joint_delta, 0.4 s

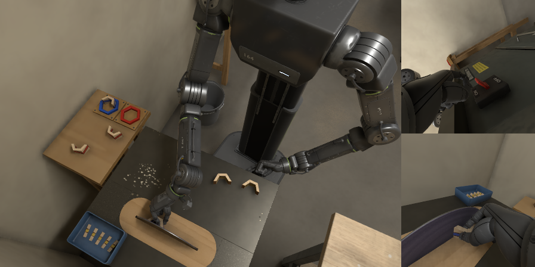R joints 29 1 -40 64 -25 -61 109, 622 -55 929, 42 29 -86, 64 -77 5, 0, tips 14 30 105, 16 46 106, 5 38 52, -8 36 47, -18 35 43. L joints -17 35 -51 79 19 37 -87, 271 122 820, 96 -14 -26, 14 99 0, 0, tips 28 -65 79, 24 -92 102, 4 -33 53, -8 -31 49, -19 -31 46. Torso joints 915. Base. Camera 691 181 1878, -39 -30 -87, -58 81 -2

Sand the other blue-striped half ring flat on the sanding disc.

R502498499492499503502500t501516495i500483493m500500500r500500500l500500500 L501500500500500500501500t500499500i500500500m500500500r500499500l501501500 B500500500
